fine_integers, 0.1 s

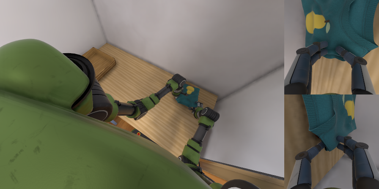R 581 -192 57, 78 18 -60, 60 4 80, 25, tips 0 -22 146, 12 20 146, -12 20 147. L 607 -26 75, 54 -26 -80, -84 -5 -55, 20, tips 0 19 145, 12 -18 147, -12 -18 147. Base. Camera 86 34 838, 38 25 -89, 55 -84 0
58138,-19166,5676,15974,18203,9887,2518,0,-2207,14562,1151,2037,14645,-1152,2004,14653,60684,-2600,7501,-19494,20013,-8741,1986,0,1926,14537,1152,-1786,14658,-1151,-1754,14671,0,0,0

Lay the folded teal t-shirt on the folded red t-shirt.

58171,-19121,5897,15975,18202,9896,2300,0,-2446,14557,1152,1537,14645,-1152,1504,14653,60680,-2635,7370,-19483,20013,-8744,2292,0,2174,14618,1152,-1779,14693,-1151,-1787,14682,0,-2,-2
